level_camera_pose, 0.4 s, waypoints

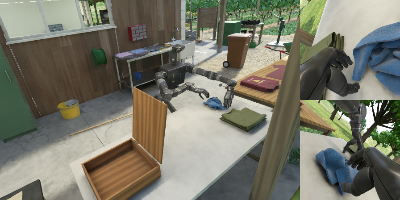R 509 909 1672, 46 85 -26, 74 -53 -42, 46, tips 15 17 124, 21 77 125, 4 77 125, -13 79 121, -27 80 109. L 678 939 1538, 4 100 -3, 56 0 83, 50, tips 15 -14 124, 21 -79 125, 4 -79 125, -12 -80 122, -27 -82 110. Base. Camera 982, -4 47 88, 100 9 0
R627727668546585474574447458046t500500500i500500500m500500500r500500500l500500500 L669735635504600497556500583050t500500500i500500500m500500500r500500500l500500500 B500500500

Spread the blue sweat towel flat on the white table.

R628728668548584473573445459060t500493500i500507500m500507500r500506500l500505500 L670735635504600497556500583050i500500501m500499499
